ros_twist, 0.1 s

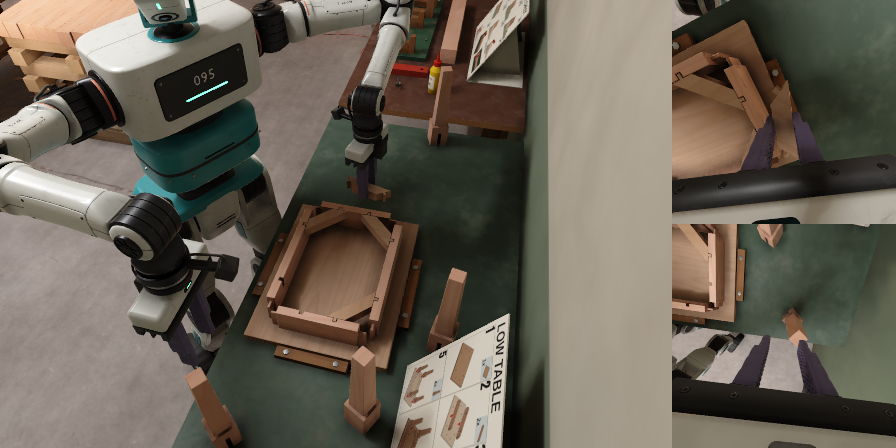R 551 -319 1092, 0 0 -100, 51 -86 0, 44. L 355 261 893, 0 1 -100, -27 96 0, 27. Base. Camera 989 -424 1765, -50 46 -73, 69 72 -3

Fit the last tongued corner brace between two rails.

right_twist: {linear: {x: 0.000, y: 0.000, z: 0.000}, angular: {x: 0.00, y: 0.00, z: 0.00}}
right_gripper: {position: 0.044}
left_twist: {linear: {x: 0.063, y: -0.223, z: 0.031}, angular: {x: 0.04, y: 0.02, z: -0.34}}
left_gripper: {position: 0.000}
cmd_vel: {linear: {x: 0.000, y: 0.000}, angular: {z: 0.00}}
